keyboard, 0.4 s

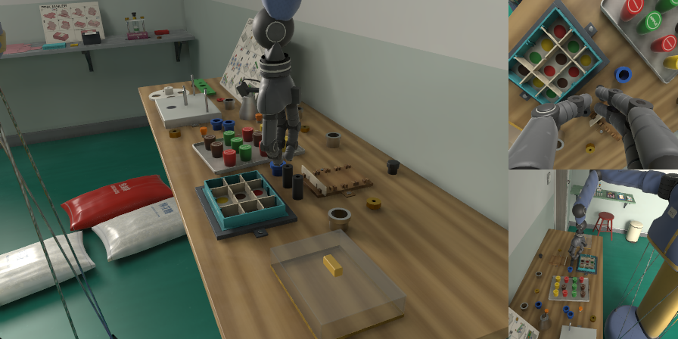R 40 366 798, 4 100 8, 45 -8 89, 4, tips 0 -14 177, 15 13 178, -15 13 178. Camera 460, -2 45 89, 100 4 0

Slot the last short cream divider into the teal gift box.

> d38 f2 w6 e17 j1 x1
